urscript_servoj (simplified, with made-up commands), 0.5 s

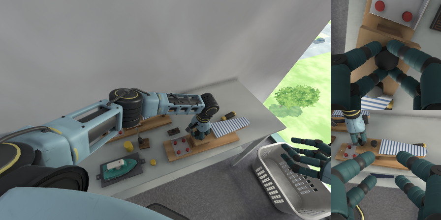R joints 35 103 -59 129 146 -18 18, 434 -252 1155, 55 65 -53, 76 -65 0, 26, tips 19 -21 131, 19 21 131, -19 21 131, -19 -21 131. L joints 65 6 -91 57 70 -74 -67, 513 19 929, -1 0 -100, 52 86 0, 5, tips 21 9 129, 19 -13 131, -19 -4 128, -19 10 130. Torso joints 876. Base. Head 23 52. Camera 125 27 1570, 57 24 -79, 39 -92 0
right: servoj([0.6108, 1.8046, -1.0357, 2.2599, 2.5509, -0.3108, 0.3111])
right: rq_move(197)
right: set_thumb([0.019, -0.021, 0.131])
right: set_index([0.019, 0.021, 0.131])
right: set_middle([-0.019, 0.021, 0.131])
right: set_ring([-0.019, -0.021, 0.131])
left: servoj([1.1295, 0.1115, -1.5891, 0.9987, 1.2296, -1.2846, -1.1748])
left: rq_move(243)
left: set_thumb([0.021, 0.009, 0.129])
left: set_index([0.019, -0.013, 0.131])
left: set_middle([-0.019, -0.004, 0.128])
left: set_ring([-0.019, 0.010, 0.130])
set_torso([0.876])
set_base([0.000, 0.000, 0.0000])
set_head([0.4013, 0.9022])

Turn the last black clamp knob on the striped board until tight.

right: servoj([0.6089, 1.8011, -1.0337, 2.2558, 2.5484, -0.3125, 0.3133])
right: set_index([0.019, 0.022, 0.131])
left: servoj([1.1343, 0.1143, -1.5853, 1.0051, 1.2312, -1.2911, -1.1698])
left: rq_move(194)
left: set_thumb([0.019, 0.022, 0.131])
left: set_index([0.019, -0.021, 0.131])
left: set_middle([-0.019, -0.022, 0.131])
left: set_ring([-0.019, 0.021, 0.131])
